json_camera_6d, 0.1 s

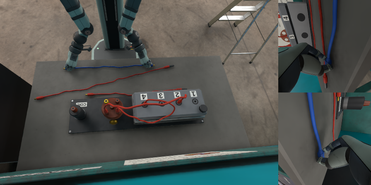R -426 -150 910, -69 34 64, 10 92 -38, 1, tips 11 31 104, 13 52 106, 5 37 59, -9 34 52. L 66 -178 962, 60 27 76, -5 -92 38, 1, tips 12 -31 104, 13 -52 106, 6 -37 58, -8 -34 52. Base. Camera 829, 7 -37 -92
{"right": {"position": [-0.426, -0.150, 0.910], "rotation": [0.718, 0.198, 0.667, 0.100, 0.919, -0.381], "gripper": 0.001, "thumb": [0.011, 0.031, 0.104], "index": [0.013, 0.052, 0.106], "middle": [0.005, 0.037, 0.059], "ring": [-0.009, 0.034, 0.052]}, "left": {"position": [0.066, -0.178, 0.962], "rotation": [-0.801, 0.265, 0.536, -0.054, -0.925, 0.377], "gripper": 0.001, "thumb": [0.012, -0.031, 0.104], "index": [0.013, -0.052, 0.106], "middle": [0.006, -0.037, 0.058], "ring": [-0.008, -0.034, 0.052]}, "base": [0.000, 0.000, 0.000]}

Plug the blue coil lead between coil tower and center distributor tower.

{"right": {"position": [-0.426, -0.152, 0.908], "rotation": [0.719, 0.194, 0.668, 0.099, 0.922, -0.374], "gripper": 0.000, "thumb": [0.017, 0.063, 0.086], "index": [0.020, 0.018, 0.086], "middle": [0.005, 0.037, 0.056], "ring": [-0.009, 0.034, 0.051]}, "left": {"position": [0.066, -0.181, 0.959], "rotation": [-0.803, 0.261, 0.536, -0.054, -0.927, 0.371], "gripper": 0.000, "thumb": [0.017, -0.064, 0.086], "index": [0.021, -0.018, 0.086], "middle": [0.006, -0.037, 0.055], "ring": [-0.008, -0.034, 0.051]}, "base": [0.000, 0.000, 0.000]}
